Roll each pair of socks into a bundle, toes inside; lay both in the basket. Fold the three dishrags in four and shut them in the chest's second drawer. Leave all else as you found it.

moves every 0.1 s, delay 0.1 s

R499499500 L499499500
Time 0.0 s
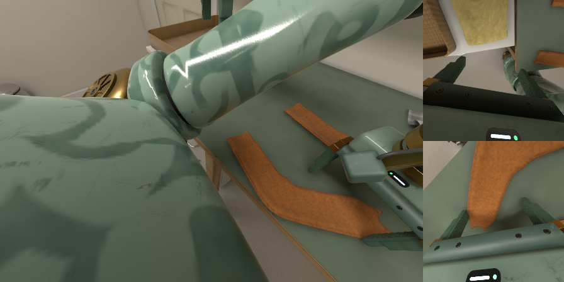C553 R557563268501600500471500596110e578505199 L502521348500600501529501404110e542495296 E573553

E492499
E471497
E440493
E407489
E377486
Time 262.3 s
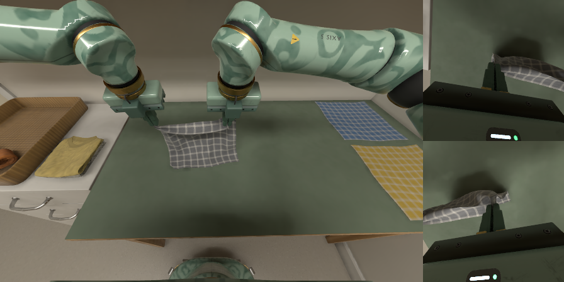C550 R512568329499597526600500501002e583522302 L460567328500597526600499506002e394505284 E500550

R499514516 L499513516
R499513516 L499513516
R499513516500500500500 L500513516500500500500
R500513516499500501500 L500514516499500500500
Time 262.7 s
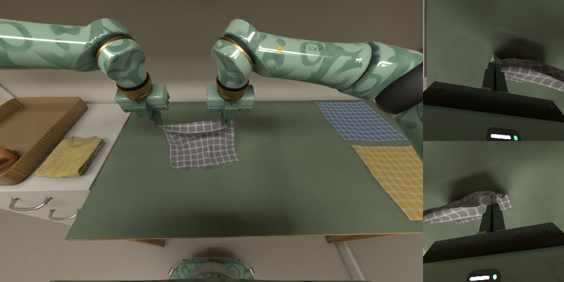C550 R512574336500597525600500501002e582526303 L459573335500597525600499506002e396508288 E500550

R500514516 L500514516
R499514516499500500500 L500514515
R499513516 L500513515500500500500
R499513516 L499513516499500500500
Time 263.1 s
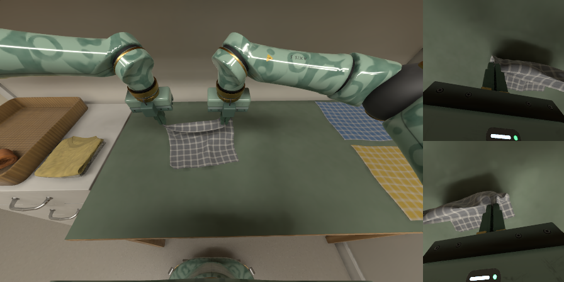C550 R512580343499597523600501501002e580530304 L459580342500597523600499506002e399512291 E500550

R500513516500500500500e493513502 L500513516
R500512515e492512502 L500513515
R500513515500500501500 L500513514500500500500
R499513515500500501500 L499513515
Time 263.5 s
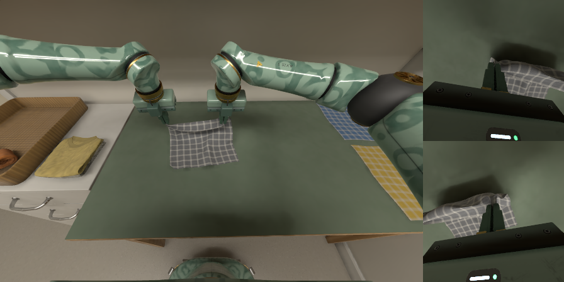C550 R512586349500598522600500501002e577534305 L459585349500598522600499506002e402516295 E500550

R499512514499500500500 L500513514499500500500
R499507509 L500508509
hold
hold
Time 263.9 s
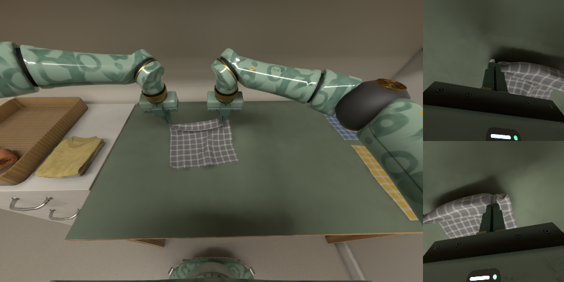C550 R512591355499598521600500501002e573537305 L459591355499598520600499506002e406519297 E500550

R501499499
hold
hold
hold
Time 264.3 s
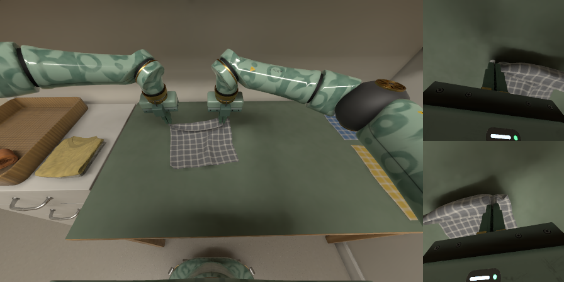C550 R512591355499598521600500501002e574537305 L459590355500598521600499506002e406519297 E500550

hold
R500499497499500500500 L501499497500494499500
R501499494 L502499494499488498500
R501498493498499500500 L502498492498485497500
R501498493498499500500 L502498492498485497500
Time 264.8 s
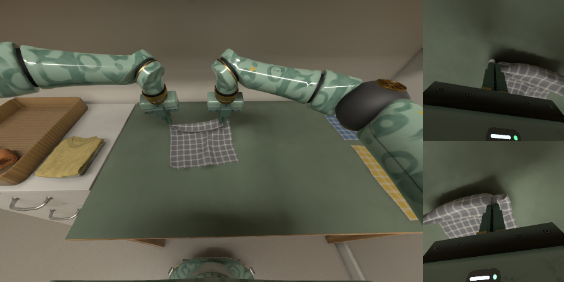C550 R512591354499598520600500501002e574537305 L460590354499598520599498514002e406519297 E500550

R501498494498499500500 L502499492498485497500
R501499494498499500500 L503499492498485497500
R502499493498499499500 L503498492498485497500
R502498493498499499500 L502498492498485497500
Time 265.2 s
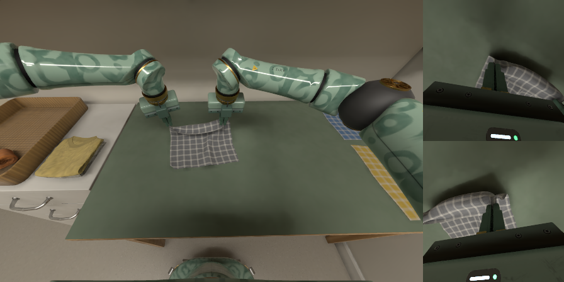C550 R513591352499599517600500503002e575537305 L461590351500598517593494536002e405520297 E500550

R501498493498499500500 L502499492498485498500
R501499493498499500500 L503499492497485498500
R501501491498499500500 L503500491497484498500
R502502489498499500500 L502502489498483498500
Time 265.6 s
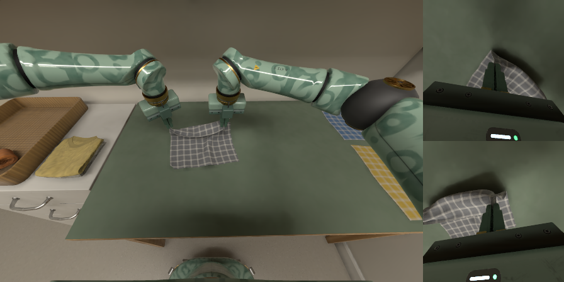C550 R513590349499599514600500504002e576536305 L462590348500599514583492555002e405520297 E500550

R502502488497499500500 L502503487498482498500
R502503487497499499500 L502503487498482498500
R502503487497499499500 L503503488497482498500
R502503488498499500500 L502503488497482498500
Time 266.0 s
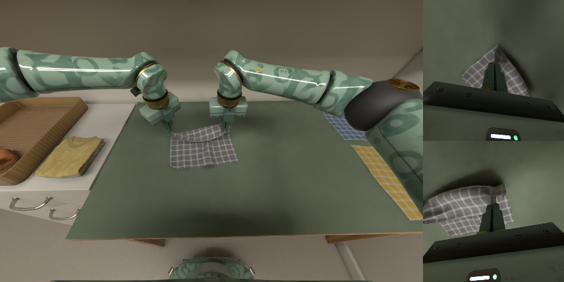C550 R514592344500599511600500506002e578537305 L462591343500599511566492575002e404521297 E500550

R501503488498499500500 L503503487497482498500
R501503487497499500500 L503503487498483498500
R502506486497498500500 L502505487497482499500
R502508486497498500500 L501508486497482499500
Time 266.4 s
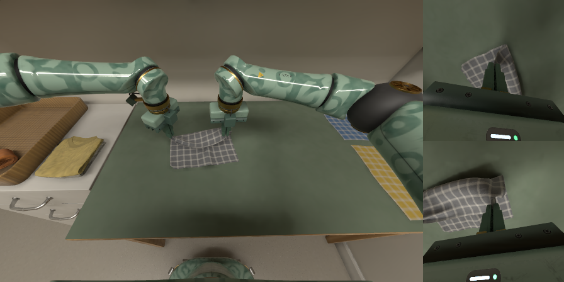C550 R514593339500600507600500507002e579537304 L464592338500600508544493589002e403523296 E500550

R502509485497498500500 L502509486497482500500
R501509485496498500500 L502509485496482500500
R502509484496498500500 L503509485496481499500
R502509485497499500500 L503509486497482499500
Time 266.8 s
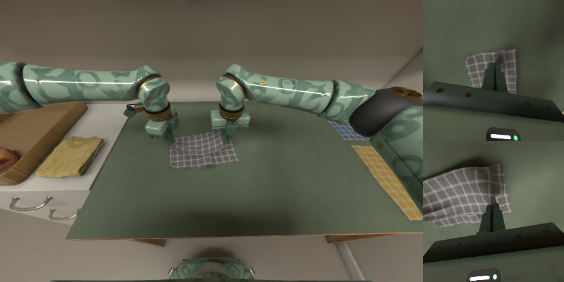C550 R515597334500600503600500510002e582540304 L464596332499600503519497598002e402526296 E500550

R502509487499499500500 L502510488498486500500
R501509489 L501509490499490500500
R501510490500498500500 L500510490500491500500
R501509491 L500509491500492500500
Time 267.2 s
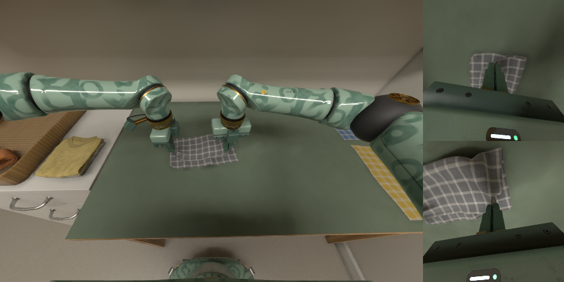C550 R516601328499600500599501511002e583543303 L465600327500600500498500600002e401529296 E500550

R501505494 L500505494500495500500
R501502497
hold
hold
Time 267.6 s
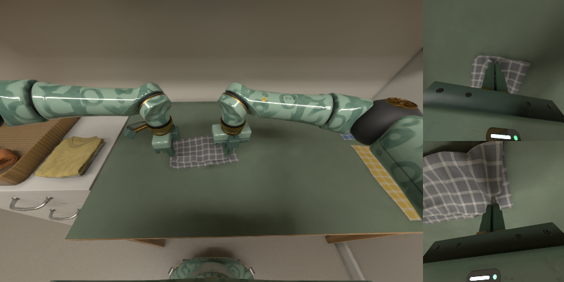C550 R516604326499600500599501513002e584544302 L465603325500600500490500600002e400531296 E500550

R501502499 L501503498
R501505499 L501505497
R501507499 L500507497
R501506499500500499500 L500506497
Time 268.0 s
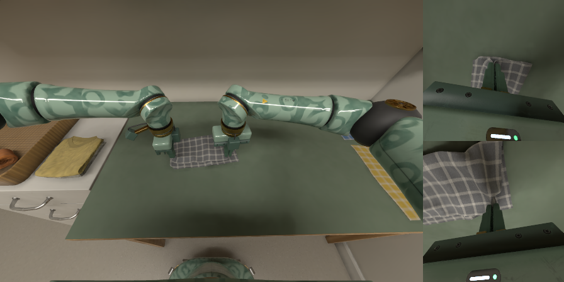C550 R516605325500600500599500513002e585545302 L465604324500600500491500600002e400532296 E500550

R501506498 L500506497
R501505498500500500510 L501506497500500500510
R502503499500500500506 L501504496500500500506
R503501500 L501501496
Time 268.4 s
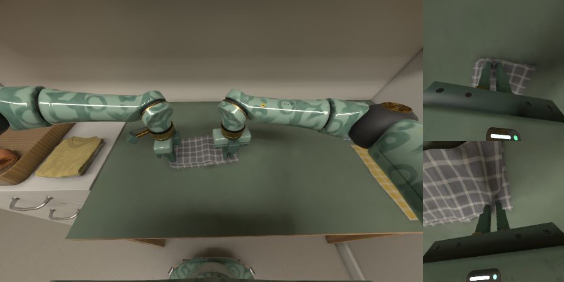C550 R517608325500600500599500513012e585546302 L466607323500600500490500600010e400533296 E500550

R503500500500500500504 L500499496500500500507
R503499500500499500511 L500499496500500500513
R503499500 L500499497
R503499500500500500506 L500499497500500500506
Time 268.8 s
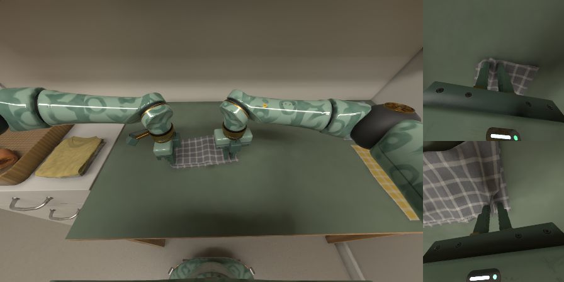C550 R518608325500600500599500513018e585547302 L466607322500600500491500600018e400534296 E500550

R504500499 L501499496
R504500499500500500506 L501500496500500500506
R503499500 L501500496
R503498500 L500499496
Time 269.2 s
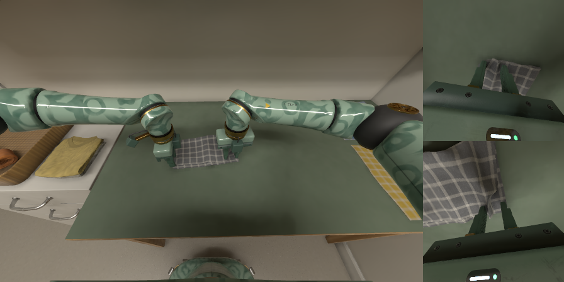C550 R520608325500600500599500513030e587546301 L466607321500600500490500600030e400534296 E500550

R502493500 L500493497
R501488499 L500488499
R500485499 L500485500
R499485500500500500503 L499485499500501500500
